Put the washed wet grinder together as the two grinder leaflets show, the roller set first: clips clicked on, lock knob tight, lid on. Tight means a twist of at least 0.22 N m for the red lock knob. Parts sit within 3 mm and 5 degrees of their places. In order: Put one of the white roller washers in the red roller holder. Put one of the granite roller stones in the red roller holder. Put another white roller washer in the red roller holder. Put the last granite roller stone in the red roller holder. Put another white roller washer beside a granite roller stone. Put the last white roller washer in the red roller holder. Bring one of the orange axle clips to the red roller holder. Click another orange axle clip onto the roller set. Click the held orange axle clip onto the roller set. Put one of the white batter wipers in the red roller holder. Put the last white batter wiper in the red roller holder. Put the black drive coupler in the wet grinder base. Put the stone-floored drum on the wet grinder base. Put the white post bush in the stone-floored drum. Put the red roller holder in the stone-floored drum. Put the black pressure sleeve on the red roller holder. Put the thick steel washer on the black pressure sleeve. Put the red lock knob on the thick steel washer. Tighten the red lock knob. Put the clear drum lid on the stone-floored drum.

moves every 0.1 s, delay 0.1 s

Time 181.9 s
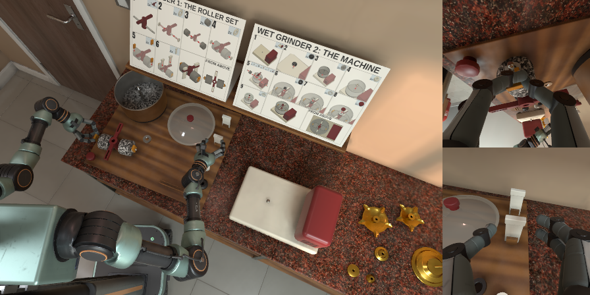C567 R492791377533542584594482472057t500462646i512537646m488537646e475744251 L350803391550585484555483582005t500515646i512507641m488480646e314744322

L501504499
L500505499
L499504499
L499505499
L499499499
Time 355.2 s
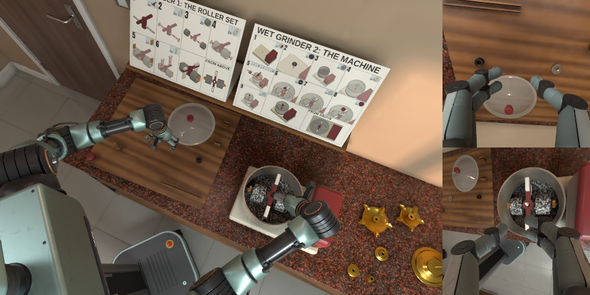C567 R552729300484590541590530468025t500478645i512520647m488521647e496692234 L442774370498600502406498534042t500530646i512471647m488471647e367711342

B515491453
R505501496 B518489443
B519489440
B519489443
B515491455
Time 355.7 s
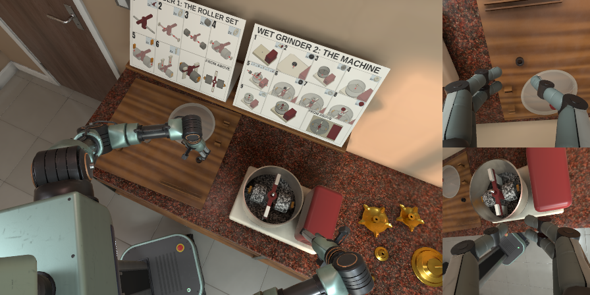C567 R573730268492590543582531451025t500478645i512520647m488521647e503691216 L478774358498600502414497552042t500530646i512471647m488471647e396711344

B509494470
B503498488
hold
hold
hold
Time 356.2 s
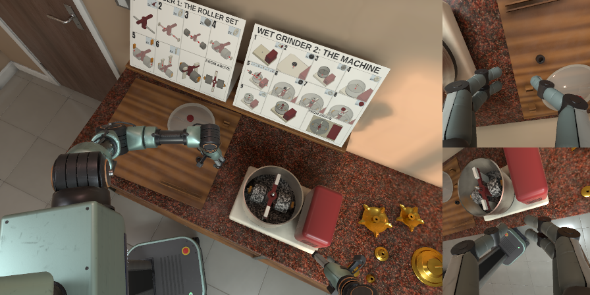C567 R577729256495590544578531446025t500478645i512520647m488521647e505692206 L489774352499600502419498558042t500530646i512471647m488471647e410711345

hold
hold
hold
hold
hold
